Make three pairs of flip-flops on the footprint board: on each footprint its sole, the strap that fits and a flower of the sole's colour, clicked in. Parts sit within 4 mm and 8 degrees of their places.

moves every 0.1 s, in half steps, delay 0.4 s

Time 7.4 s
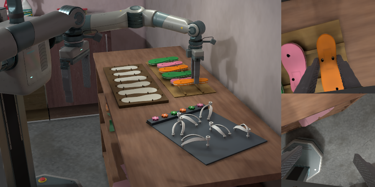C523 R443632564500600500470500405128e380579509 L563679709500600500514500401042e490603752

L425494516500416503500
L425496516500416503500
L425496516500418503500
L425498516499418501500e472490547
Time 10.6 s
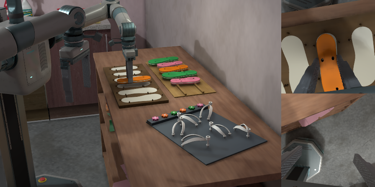C523 R443632564500600500470500405128e380579509 L481681725500600500481500598042e454601804

L497524500
L497520500
L499518499500500500524
hold
hold
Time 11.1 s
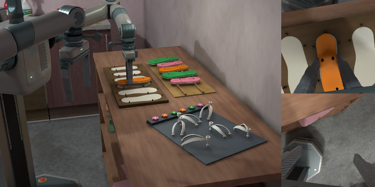C523 R443632564500600500470500405128e380579509 L480683725500600500481500598042e454602804

hold
L499498501
hold
hold
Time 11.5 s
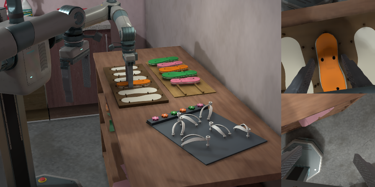C523 R443632564500600500470500405128e380579509 L480687725499600500481500598066e455603804

L499478501e500486497
L503456500
L523440501
L545438503500502497500
L578448506
L603462507500504500497
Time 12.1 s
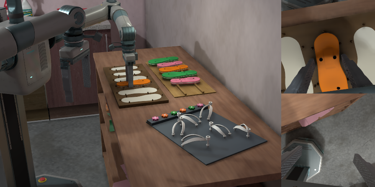C523 R443632564500600500470500405128e380579509 L480685725499600500481500598066e455602804

L621476510500504500497e538480461
L627488510500506500500e542482457
L630494510501506499500e545486454
R497498500 L630496510500506497500e548490449
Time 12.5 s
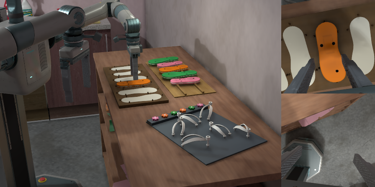C523 R443632564500600500470500405128e380579509 L489676725500600500482500598066e455599803

L630498510500506497500e551492443
L630500510
L627502510500504497500
L620502508500504497500
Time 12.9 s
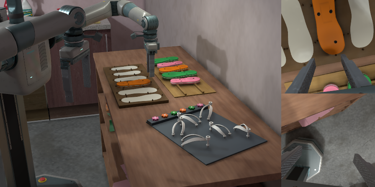C523 R443632564500600500470500405128e380579509 L511674727499600500485500599063e461596797

L604504509
L587506508500504497500
L562514506
L538518504
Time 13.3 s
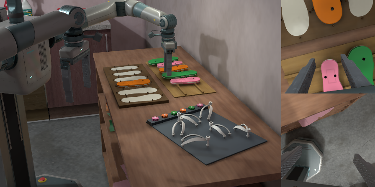C523 R443632564500600500470500405128e380579509 L533674729499600499488500599063e470595788

L520516501
hold
L500502500501500499500
L497498500
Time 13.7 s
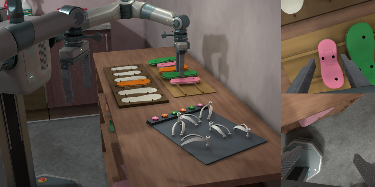C523 R443632564500600500470500405128e380579509 L547676730499600499490501599063e476596779

hold
hold
L497510500
L497522500
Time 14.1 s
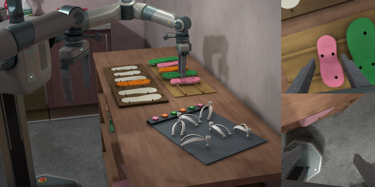C523 R443632564500600500470500405128e380579509 L549678731500600500490500599063e478598777

L497536500500498500500
L500540500
L500538500e506510489
L497528500e506510492
L497514500e505506493
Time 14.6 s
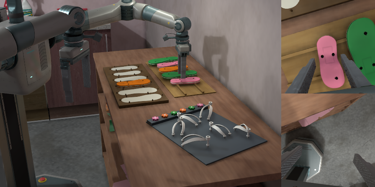C523 R443632564500600500470500405128e380579509 L549678730500600500490500599063e478598777

Le503502495
hold
L499498499500500500473
hold
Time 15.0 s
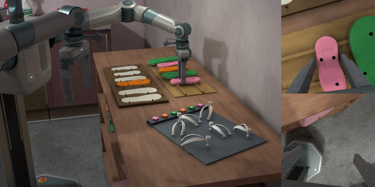C523 R443632564500600500470500405128e380579509 L549686730500600500489500599063e479600776

hold
hold
hold
hold
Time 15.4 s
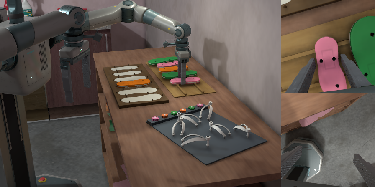C523 R443632564500600500470500405128e380580509 L549687731500600500489500599063e479600776

hold
L496476501
L493454504500500500496
L474436513
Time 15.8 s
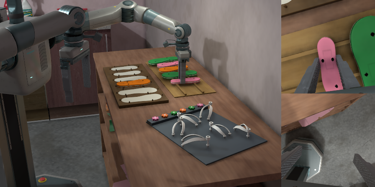C523 R443632564500600500470500405128e380580509 L549687730500600500489500599040e479600776

L449438527
L418450544500498500500
L393466558500496500500
L377480564
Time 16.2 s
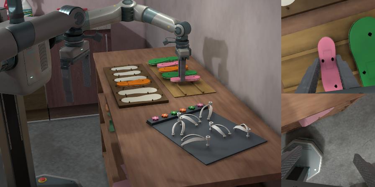C523 R443632564500600500470500405128e380580509 L548683731500600500489500599039e478599776

L372490566499496501500
L370496568500496503500e405522595
L370498568500496503500e402526588
L370500568500496503500
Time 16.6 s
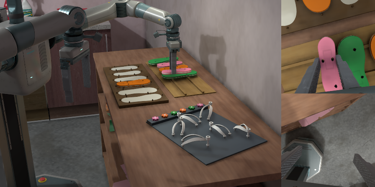C523 R443632564500600500470500405128e380580509 L535675738501600500488500599039e470596788

L369500566500496503500
L370500568501496501500
L372500566501496501500
L373502565501496501500
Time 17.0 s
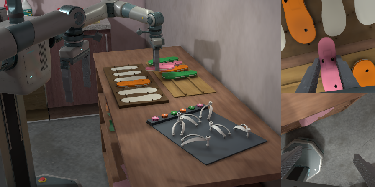C523 R443632564500600500470500405128e380579509 L514674749501600500486500599039e453600805

L376506565500496503500
L388514557500496503500
L405522550e398560527
L433532533501498501500
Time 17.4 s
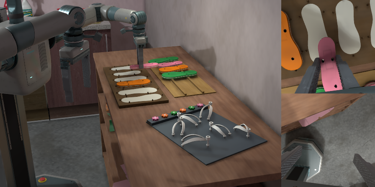C523 R443632564500600500470500405128e380580509 L492674760501600500483500599039e433609818

L461534519
L483526508
hold
hold
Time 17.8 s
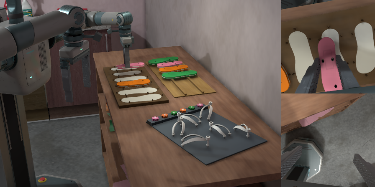C523 R443632564500600500470500405128e380580509 L474677769501600500481501598039e413620825

hold
hold
L497506500
L496516501500498500500
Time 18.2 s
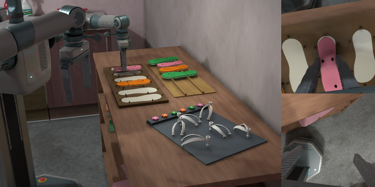C523 R443632564500600500470500405128e380579509 L471681771500600500481500598039e407623826

L496522501
L497522500
L499518499
L499516499500500500524
hold
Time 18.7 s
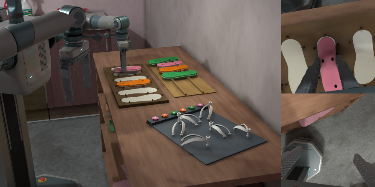C523 R443632564500600500470500405128e380579509 L471683771500600500481500598039e407623826

L497504500
hold
hold
hold
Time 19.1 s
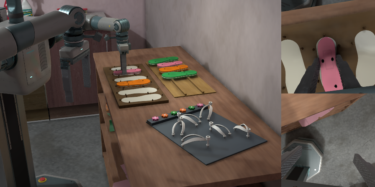C523 R443632564500600500470500405128e380579509 L471687771500600500480500598056e406623826

L499476499
L504454499
L524436494
L550436490
L585448484500498500500
L610464479500496500510
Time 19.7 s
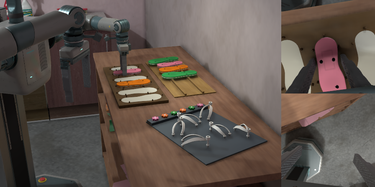C523 R443632564500600500470500405128e380579509 L471687771500600500480500598063e406623826

L626478476500494500500
L633488475
L633494475500494497500e609444448
L633498475e607442442
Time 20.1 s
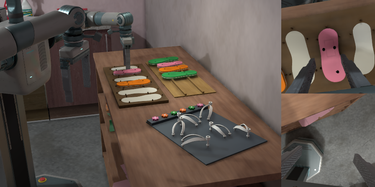C523 R443632564500600500470500405128e380579509 L478677770500600500480500598063e414619825

L634496476500494497500e606444435
L636496478
L636496478500496497500
L634498476502496496500
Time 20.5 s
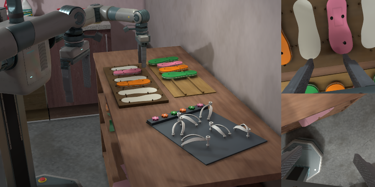C523 R443632564500600500470500405128e380579509 L500674766499600500477500597073e433609818

L632500476502494496500
L625502477
L610504479500496497500
L593506484
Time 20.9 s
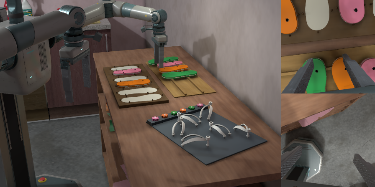C523 R443632564500600500470500405128e380579509 L523674762499600499475500597073e451600807

L566514490
L543518494
L520514498
L507506499
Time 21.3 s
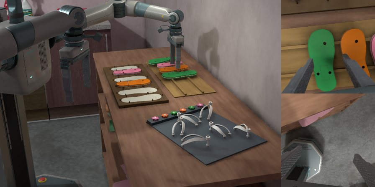C523 R443632564500600500470500405128e380579509 L544674759499600500472500596073e467598792

hold
hold
L499510501e508498491
L500524500e511504488
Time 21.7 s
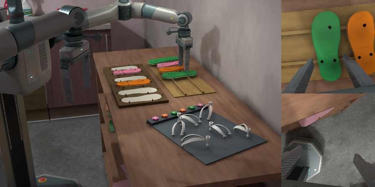C523 R443632564500600500470500405128e380579509 L554677757500600500471500596073e473599784

L500536500e509510489
L499540499e510520491
L497536500
L497528500
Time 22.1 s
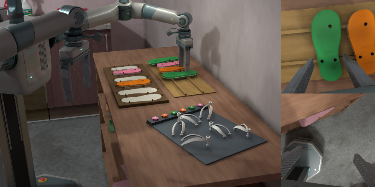C523 R443632564500600500470500405128e380579509 L554678757500600500472500596073e473599784

L497516500
hold
hold
L497498500500500500470
